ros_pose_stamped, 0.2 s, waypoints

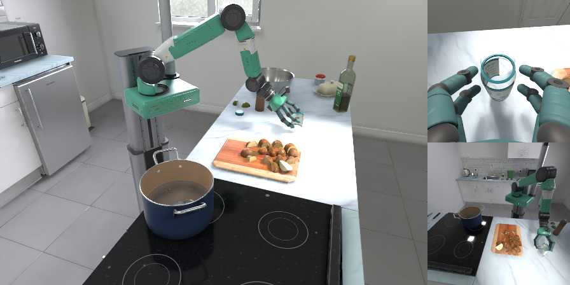R 481 481 69, 71 39 -59, 48 -88 0, 65, tips 18 -41 146, 18 41 147, -18 41 147, -18 -41 146. Camera 1218 -558 678, -68 52 -51, 61 79 -1
pose: {position: {x: 0.4814, y: 0.4806, z: 0.0694}, orientation: {x: -0.863, y: -0.223, z: -0.439, w: 0.112}}
gripper: {position: 0.0654}
thumb: {thumb_x: 0.0184, thumb_y: -0.0405, thumb_z: 0.1465}
index: {index_x: 0.0184, index_y: 0.0408, index_z: 0.1467}
middle: {middle_x: -0.0184, middle_y: 0.0406, middle_z: 0.1467}
ring: {ring_x: -0.0184, ring_y: -0.0407, ring_z: 0.1465}

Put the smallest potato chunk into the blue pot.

pose: {position: {x: 0.4534, y: 0.4615, z: 0.0875}, orientation: {x: -0.863, y: -0.223, z: -0.439, w: 0.112}}
gripper: {position: 0.0663}
thumb: {thumb_x: 0.0184, thumb_y: -0.0406, thumb_z: 0.1465}
index: {index_x: 0.0184, index_y: 0.0421, index_z: 0.1467}
middle: {middle_x: -0.0184, middle_y: 0.0417, middle_z: 0.1467}
